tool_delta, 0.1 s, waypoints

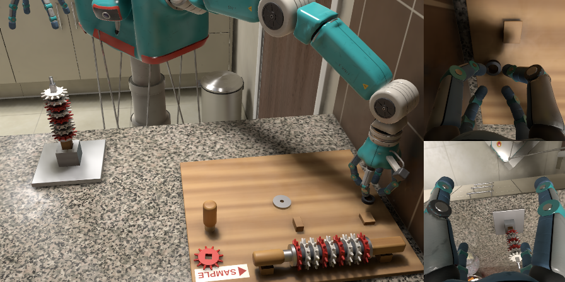R -431 390 1064, 0 100 0, 71 0 -70, 126, tips 0 -73 123, 72 0 123, 0 72 123, -72 0 123. L 344 633 704, 1 100 1, -62 2 -78, 34, tips 0 24 123, 24 0 124, 0 -24 123, -24 0 123. Base. Camera 1568, 0 59 81, 100 0 0

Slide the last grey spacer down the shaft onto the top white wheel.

R500500500 L501500501500500501501t500500500i500500500m500500500r500500500 B501500500
